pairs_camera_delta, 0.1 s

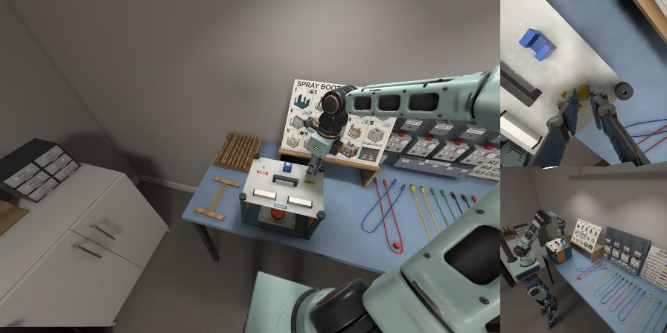R 229 20 668, 0 66 75, 71 -53 47, 19. Base. Head 15 49. Camera 732, 0 -66 -75

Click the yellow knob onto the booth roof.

position x=+0 y=+5 z=+6 grip=-19 | base forward=+0 left=+0 turn_left=+0.0
